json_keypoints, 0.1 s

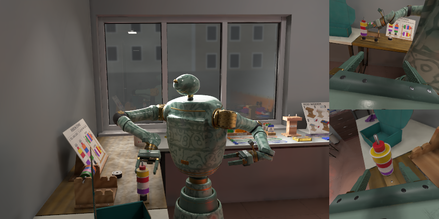R 540 41 945, 75 43 -50, 50 -87 0, 81. L 148 285 943, 62 -77 -15, -78 -63 -4, 110. Base. Camera 1376 881 1419, -75 -64 -14, -65 76 -2
{"right": {"points": [450.5, -10.8, 1005.4, 515.2, 84.5, 944.8, 565.6, -2.6, 945.3]}, "left": {"points": [73.3, 376.5, 961.1, 97.7, 243.8, 940.5, 198.8, 325.3, 945.4]}, "base": [0.0, 0.0, 0.000]}

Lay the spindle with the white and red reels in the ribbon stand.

{"right": {"points": [471.6, 1.0, 993.0, 536.3, 96.3, 932.5, 586.7, 9.1, 932.9]}, "left": {"points": [73.4, 376.5, 961.0, 97.8, 243.8, 940.5, 198.9, 325.3, 945.3]}, "base": [0.1, -0.1, 0.000]}
